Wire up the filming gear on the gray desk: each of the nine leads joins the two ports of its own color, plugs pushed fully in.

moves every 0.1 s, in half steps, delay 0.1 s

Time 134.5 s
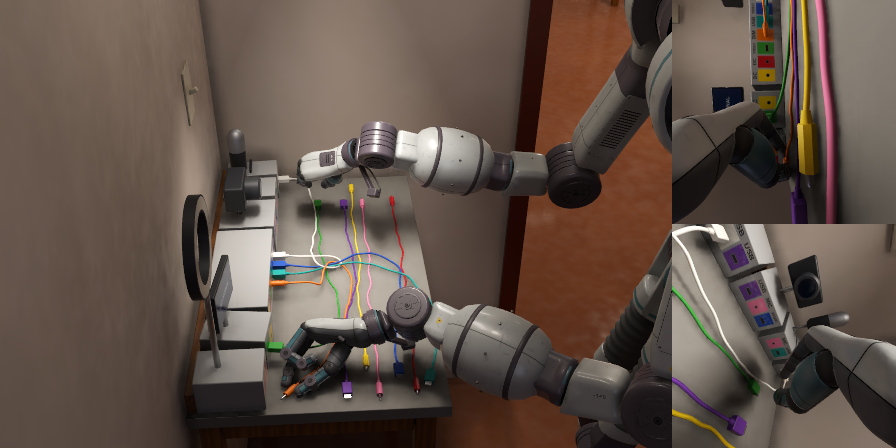C535 R479752655487576564401486496008t521538653i524578655m509554593e623735626 L471769506440552439577517439002t516459653i524427656m509446593e619739461

Lt505493500i501508499
Lt505498500
L499506497t505495499i501506498
Lt505491497i502508496m500500497
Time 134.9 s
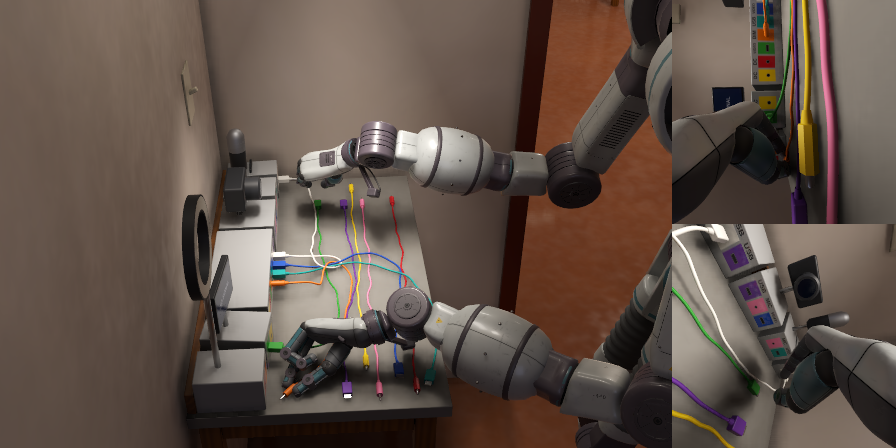C535 R479752655487576564401486496008t521538653i524578655m509554593e623735626 L471768506440552439577517439000t517457654i524430656m509446593e619739461

Lt505488497i502511496m500501496
Lm500500496
Lt504491497m500500496
Lm500500496
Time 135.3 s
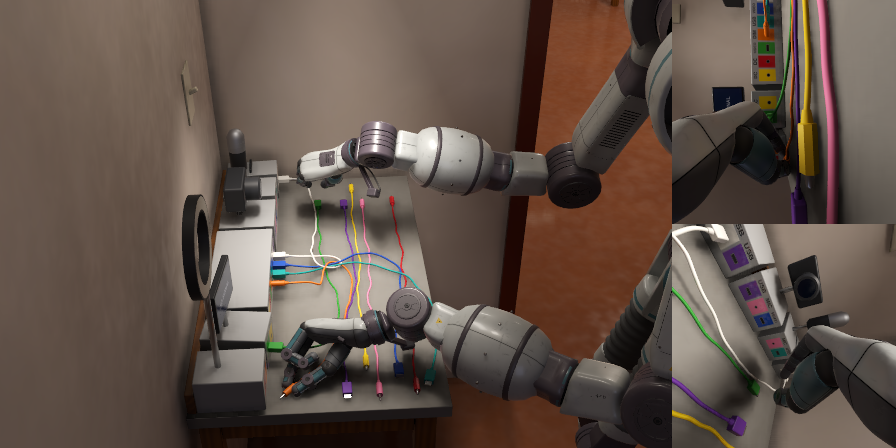C535 R478752655487576564401486496008t521538653i524578655m509554593e623735626 L471768506440552439577518439000t517455653i524429656m509446588e619739461

hold
Lm500500496
hold
L501498498m500500496
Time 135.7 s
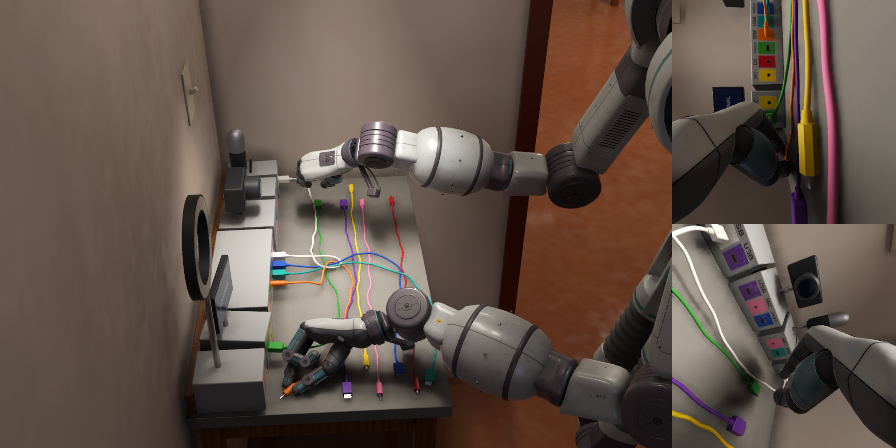C535 R478752655487576564401486496008t521538653i524578655m509554593e623735626 L471768506440552439577518439000t518455653i524430656m509446583e619739461

L502490501
L505478504m500499497
L506468506501502498500t503493499i501507498
L506470506500508492500t503495499i501505498m500499500
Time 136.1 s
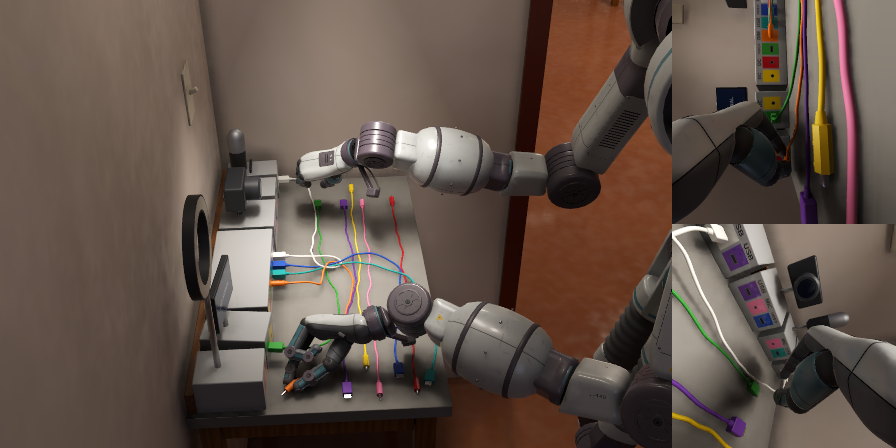C535 R478752655487576564401486496008t521538653i524578655m509554593e623735626 L471765506440552440577517439000t518456653i525431655m509445580e619739460

L503474503500516485500m500500502
L503480499500524479500m500500503e456462415
L503484499499528477500t501493498i500507498e445450403
L503486499497530476500t501492498i501508498m499500500
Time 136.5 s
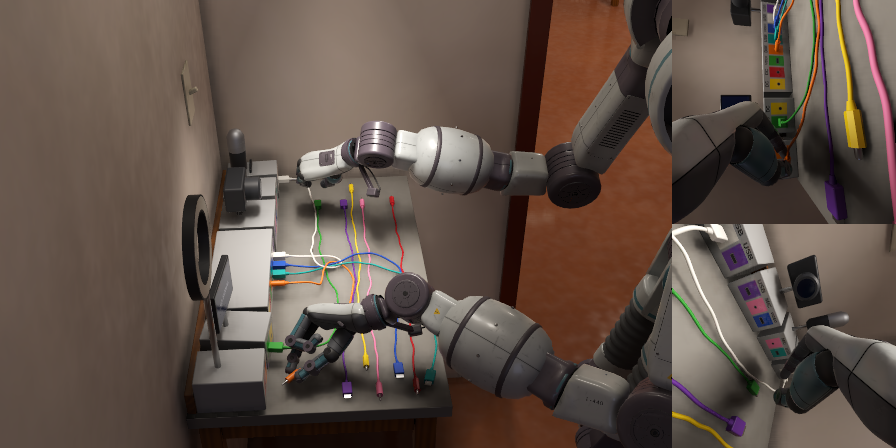C535 R478752655487576564401486496008t521538653i524578655m509554593e623735626 L472760507438560449568507427000t519456653i524430655m509445582e611732444

L504488499497532476500t501491498m500500498
L504486499498534480500t502490498i502510497
L503486499498536487500t502489497m500499498
L503488497500538494500
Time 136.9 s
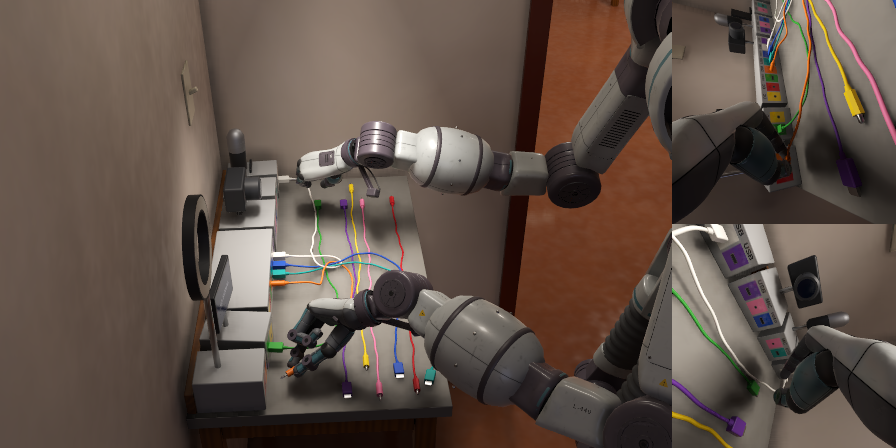C535 R478752655487576564401486496008t521538653i524578655m509554593e623735626 L473758508436566460552497414000t519456653i525430655m509445580e602722430

L504488495501538503500
L504492495503538509500i501511496m500500499
L503492497508536513500
L502492494511534518500
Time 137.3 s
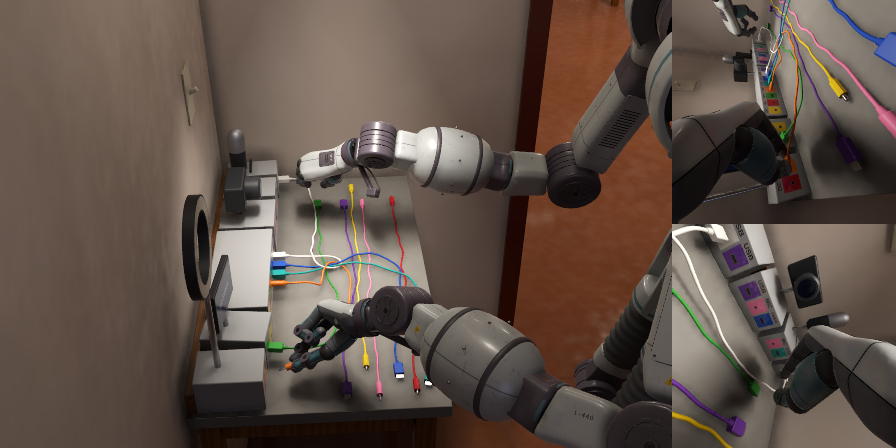C535 R478752655487576564401486496008t521538653i524578655m509554593e623735626 L473755508426563478527499404000t519455653i524431655m509444579e597708415

L502494494513530519500
L502498494512524516500
L499498496510518514500
Lt501492497i502509497
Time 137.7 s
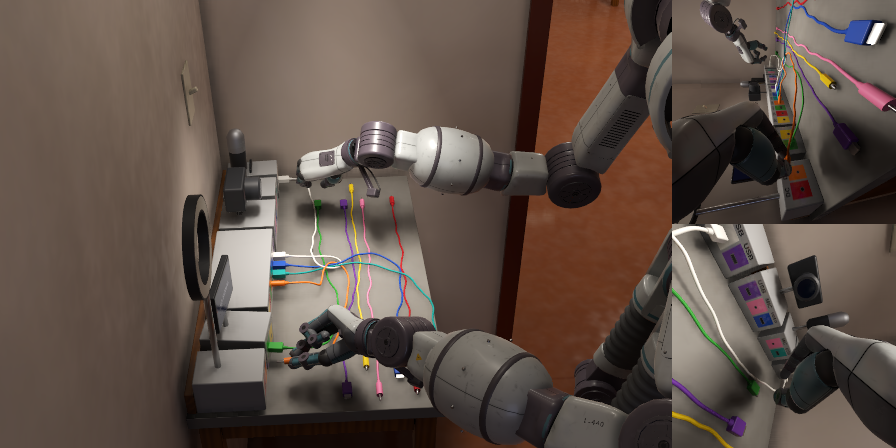C535 R478752655487576564401486496008t521538653i524578655m509554593e623735626 L473754508416555499507509401000t519456653i524431655m509444579e597698405

L498500499501504503500t501493498i502508498
Lt501495499i501505499m500500501
L500500500m500501503
Li500505498m500501504
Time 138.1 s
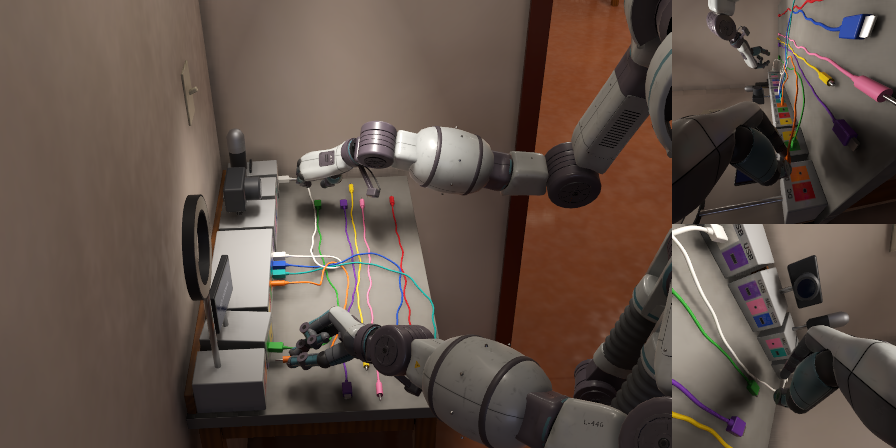C535 R478752655487576564401486496008t521538653i524578655m509554593e623735626 L473753508415553502504510401000t518456653i525430656m509444579e596696403

hold
hold
L502502501
hold
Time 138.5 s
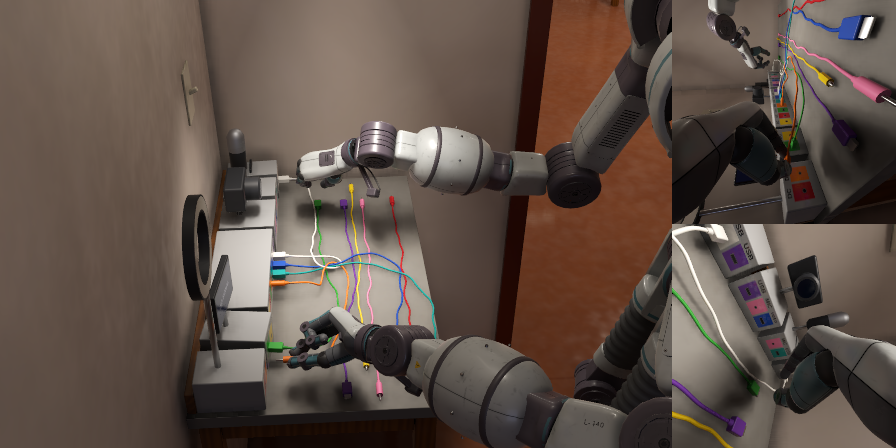C535 R478752655487576564401486496008t521538653i524578655m509554593e623735626 L473753508415553502504510401000t518456653i524430655m509445583e596696403

hold
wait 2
L497516495501500503500
L496532492500500506500
L494534494i501506498m500500501
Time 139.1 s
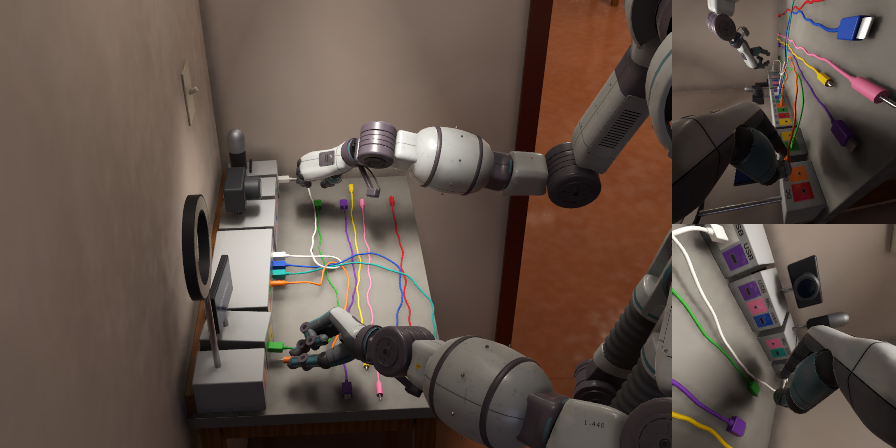C535 R478752655487576564401486496008t521538653i524578655m509554593e623735626 L473755508415552502504511401000t518456653i524430655m509445583e597697404

L490524497
L489514501
L491510501
L490502499
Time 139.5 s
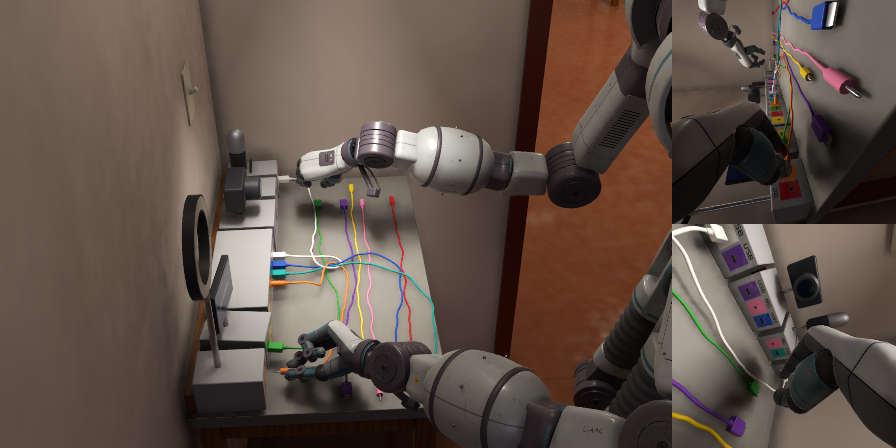C535 R478752655487576564401486496008t521538653i524578655m509554593e623735626 L471760507414550502504511401000t518456653i524430655m509445583e597700406

L492500498
L496500499
hold
hold
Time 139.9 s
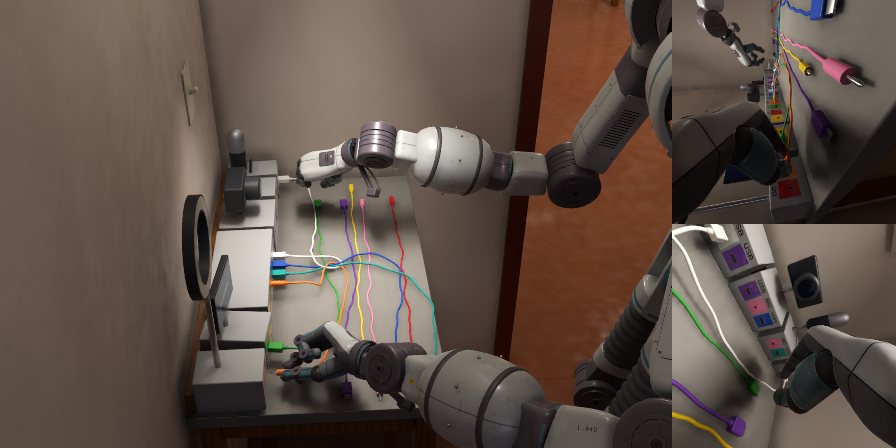C535 R478752655487576564401486496008t521538653i524578655m509554593e623735626 L470761507414550502504510401000t518456653i524430655m509445583e596700407

hold
L500500500t501493498i501507498
L496500499m500500498
L494500500t501492498
L494500500t501493498i501508498m500500497
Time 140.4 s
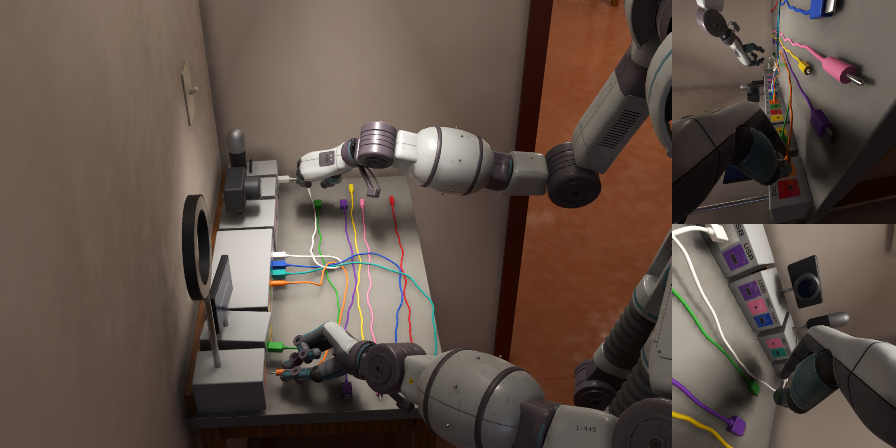C535 R478752655487576564401486496008t521538653i524578655m509554593e623735626 L469761507414550502504510401000t518456653i524430655m509445582e595700407

L494500500
L494498500
L494500500
L494500498
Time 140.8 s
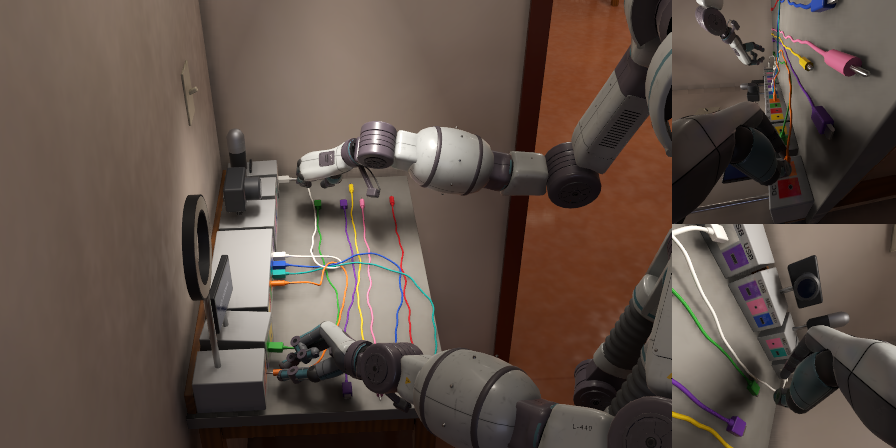C535 R478752655487576564401486496008t521538653i524578655m509554593e623735626 L468761507414550502504510401000t518456653i524430655m509445580e594700407

L494500498
L494500498
L494502500
L492500500t501491498i502509497m500499499
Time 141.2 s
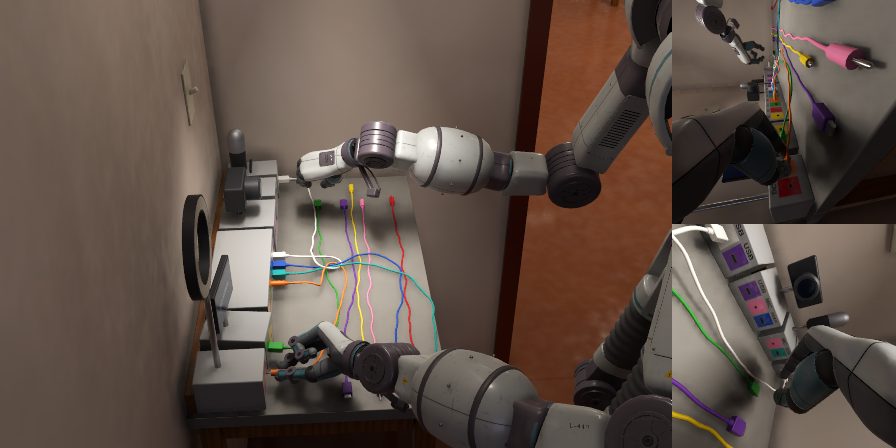C535 R478752655487576564401486496008t521538653i524578655m509554593e623735626 L467761507414550502504510401000t518456653i524431655m509445580e593699407

L492500500t501490497i502510496
L492500500t501489497i502512496
Lt502487496i502512496m500500499
Lt502486496i502514495
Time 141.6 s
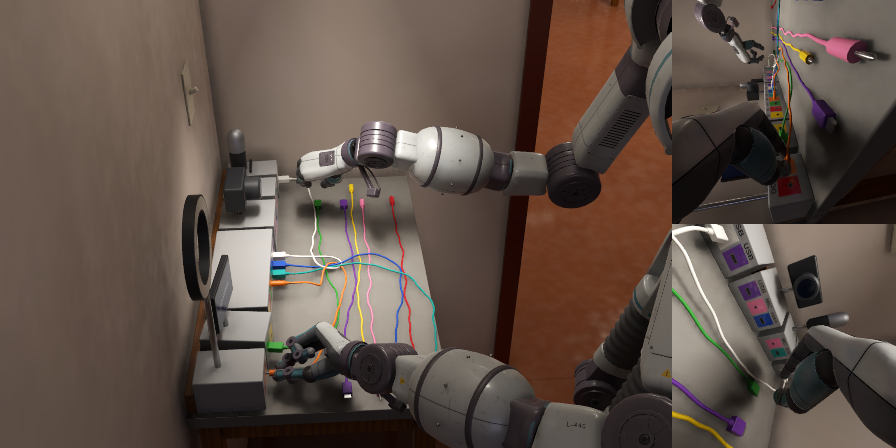C535 R478752655487576564401486496008t521538653i524578655m509554593e623735626 L466761507414551502504510401000t517455653i525431655m509444579e592699407

hold
hold
L498500499t501493498i501507498
Lt501500500i501500500
Lt500501500i500499500
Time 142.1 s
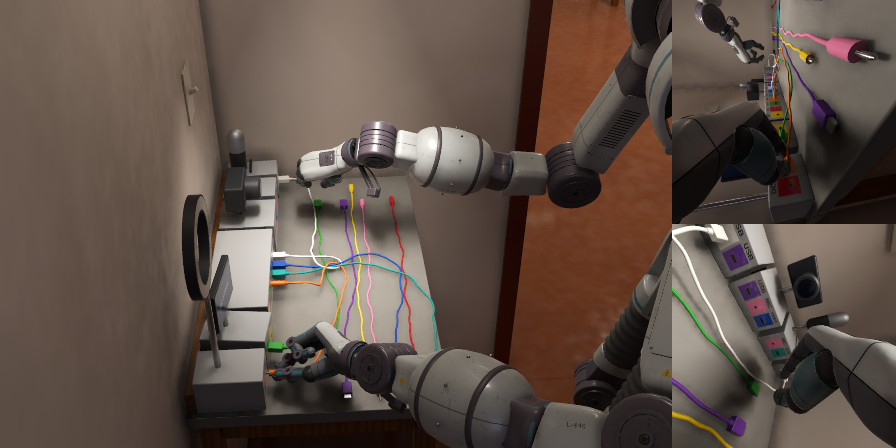C535 R478752655487576564401486496008t521538653i524578655m509554593e623735626 L466761507414551502504510401000t517455653i525431655m509444579e592699407

hold
Lt500501500i499500500
L500500500t500502500i500499500
Lt501505500i500495500m500500501
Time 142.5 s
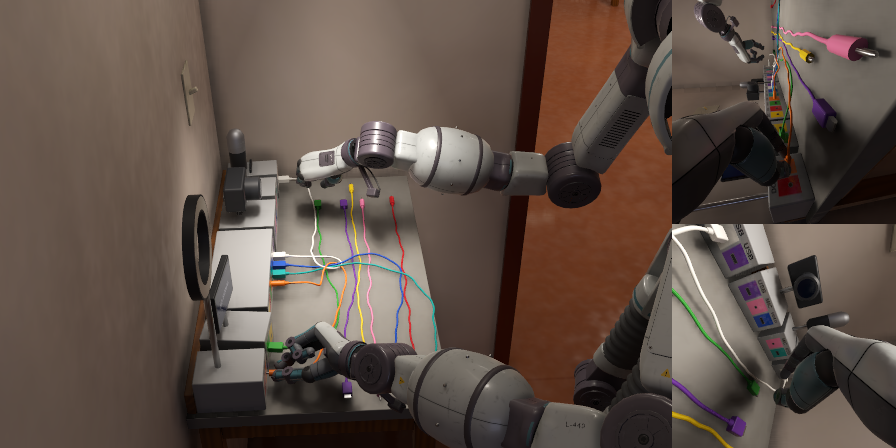C535 R478752655487576564401486496008t521538653i524578655m509554593e623735626 L466761507414550502504510401000t517457653i525429656m509444579e592699407

Lt502504500i499493499m500500502
Lt503502500i499495499m500501509
Lt503500500i499498500m500501505
L504500501m500501508
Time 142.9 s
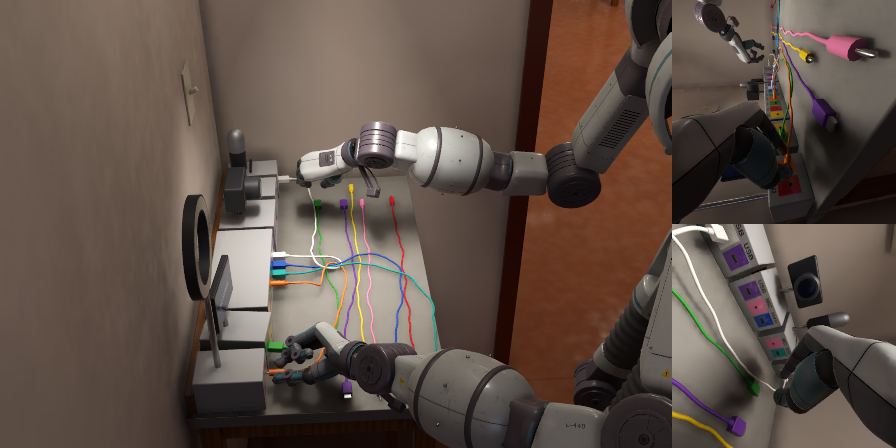C535 R478752655487576564401486496008t521538653i524578655m509554593e623735626 L466761507414550502504510401006t520460653i524422655m509445585e592699407

L508502500501502498500i500501500m500500506
L515504500t501500500m500500506
L519504500501502496500
L521506500m500500502
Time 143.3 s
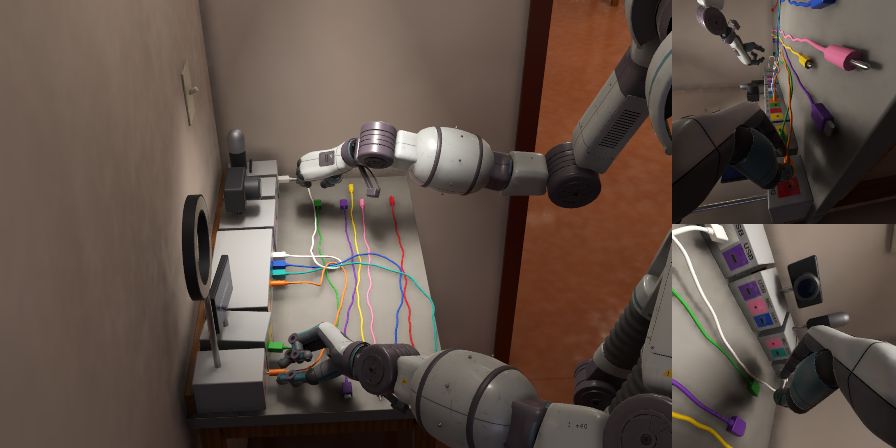C535 R478752655487576564401486496008t521538653i524578655m509554593e623735626 L468761507414551503503511401005t521460653i524423655m509446592e593698407

hold
hold
hold
Lt500497500i500503500
Lt500496500i500504500
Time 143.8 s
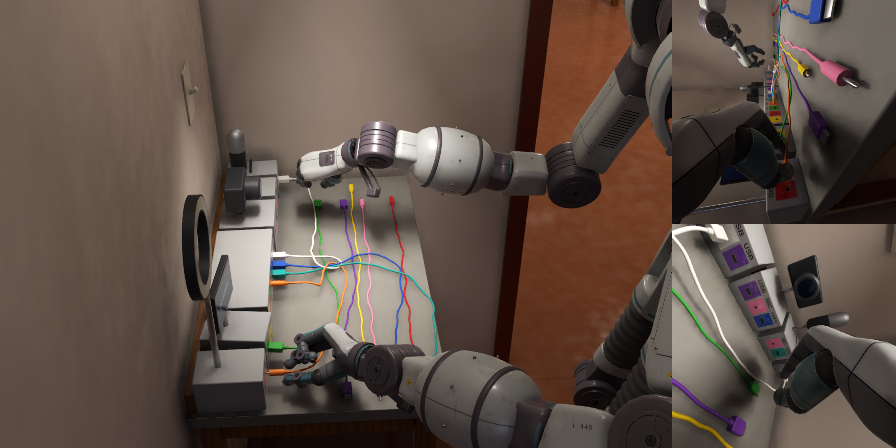C535 R478752655487576564401486496008t521538653i524578655m509554593e623735626 L470762507415552504503511401005t521460653i524423655m509446593e594698406

Lt500496500i500504500
Lt500496500i501505500
Lt500496500i501505500
Lt500496500i501505500
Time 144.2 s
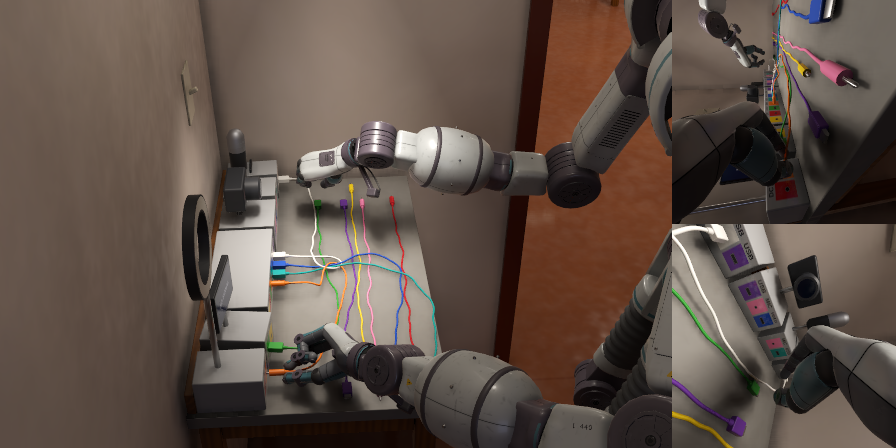C535 R478752655487576564401486496008t521538653i524578655m509554593e623735626 L470762507415552504503511401000t521456653i524428655m509446593e594698406

Lt500496500
Lt500497499i500504499
Lt500491497i501510497m500500497
Lt501486495i502516494m500501496
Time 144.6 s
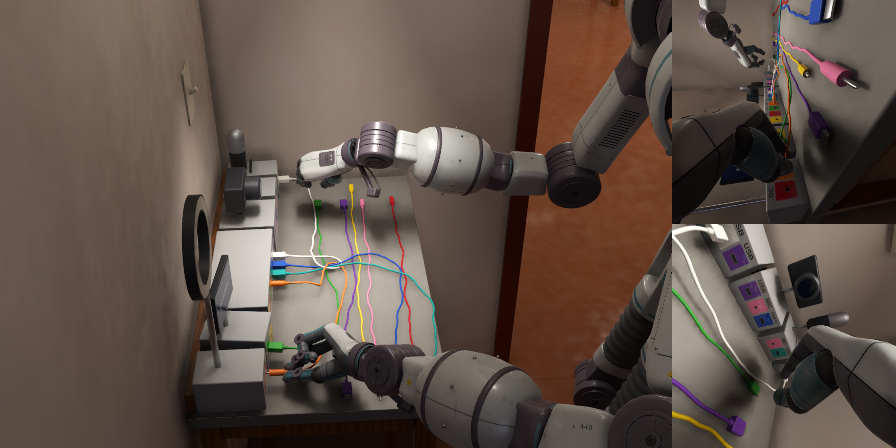C535 R478752655487576564401486496008t521538653i524578655m509554593e623735626 L470762507415552504503511401000t522453653i524431655m509446593e594698406

L496500499t501485495m500500496
L494500500m500500496
L492498500m500500496
L487498500m500500496
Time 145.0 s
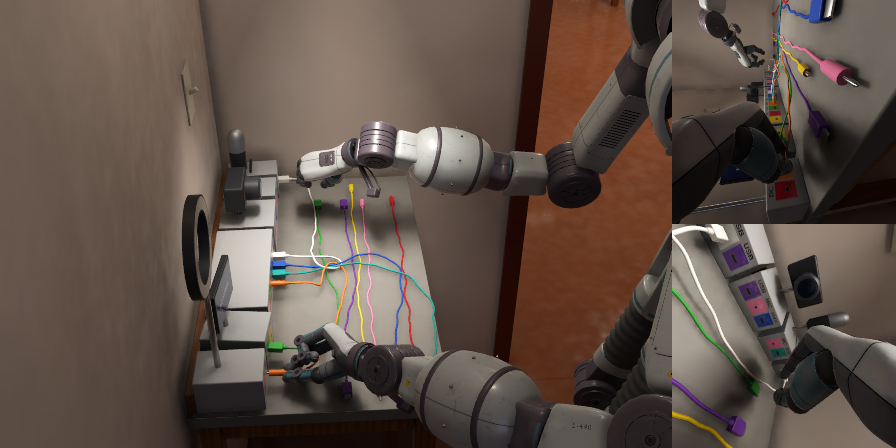C535 R478752655487576564401486496008t521538653i524578655m509554593e623735626 L470762507415552504503511401000t522453653i525432655m509446588e593698406

L488500498498500499500m500500496
hold
Lm500500496
hold
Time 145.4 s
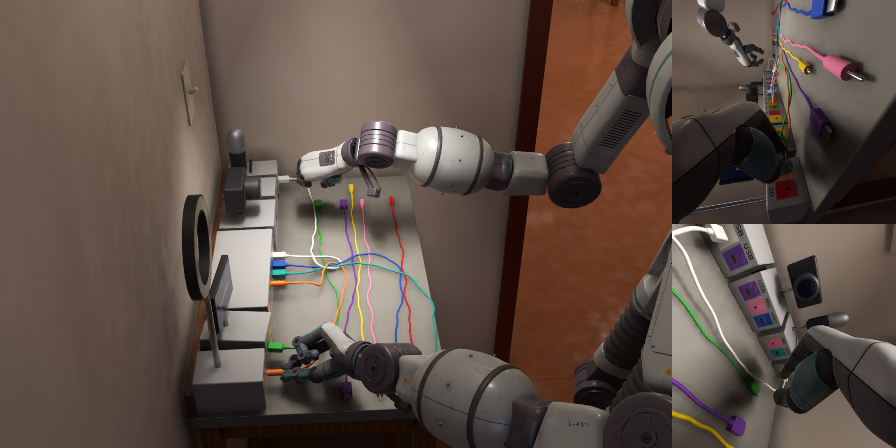C535 R478752655487576564401486496008t521538653i524578655m509554593e623735626 L469761507415553503503510401000t522453653i525432655m509446583e592697406

hold
L490500499t502478492i504522491m500499499
L486502498t503475490i505525489m500499499
L484504499i505526489m500499499
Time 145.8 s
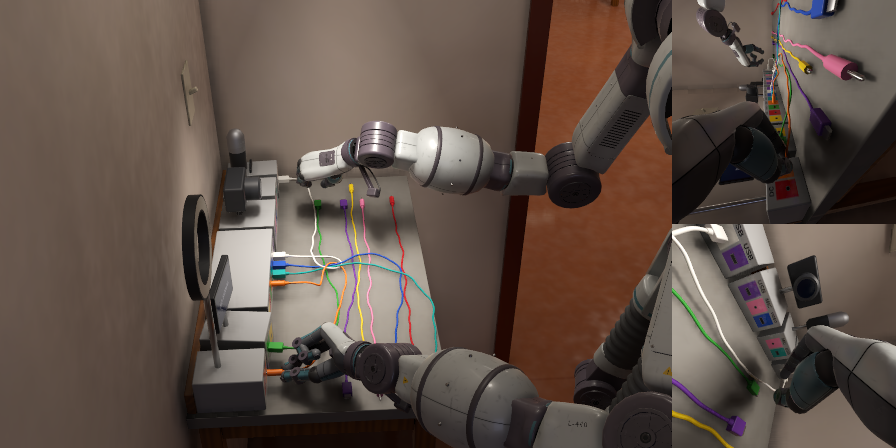C535 R478752655487576564401486496008t521538653i524578655m509554593e623735626 L469761507415553503503510401000t522452653i525432655m509445580e591697406

L484502499t503475490
L484502499
hold
hold
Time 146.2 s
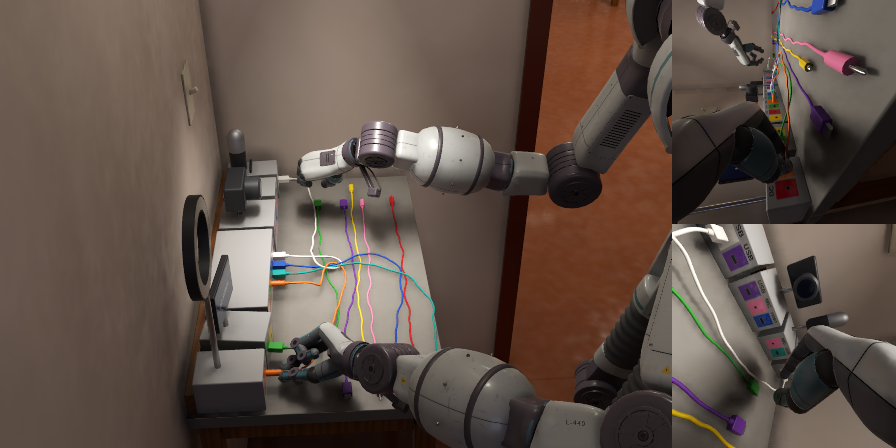C535 R479752655487576564401486496008t521538653i524578655m509554593e623735626 L468761507415553503503510401000t522452653i525433655m509444579e591696406

hold
hold
L479504500t503470488i506529486
L477504501t504467485i507533483
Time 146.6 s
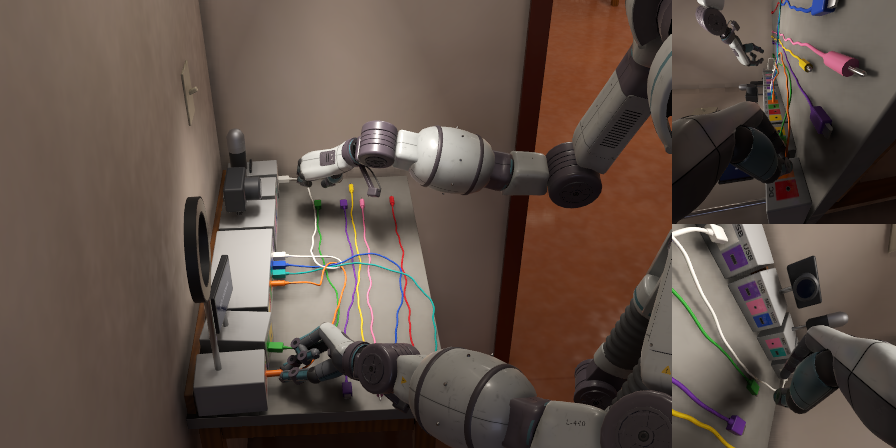C535 R479752655487576564401486496008t521538653i524578655m509554593e623735626 L468762507415553503503510401000t522452653i525433655m509444579e591696406

L473504500t504466485
L471504499i507534483
hold
hold
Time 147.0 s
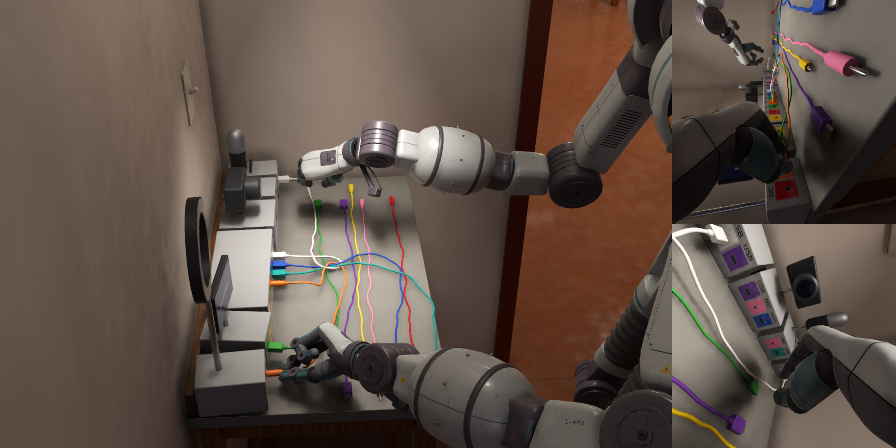C535 R479752655486576564401486496008t521538653i524578655m509554593e623735626 L468762507415553503503510401000t522452653i525433655m509444579e590696406

hold
hold
hold
hold
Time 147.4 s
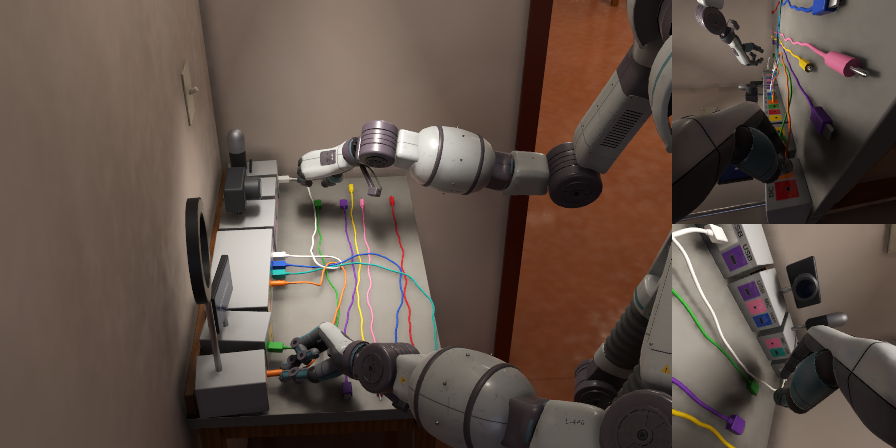C535 R479752655486576564401486496008t521538653i524578655m509554593e623735626 L468762507415553503503510401000t522452653i525433655m509444579e590696406

hold
hold
L470504497
hold
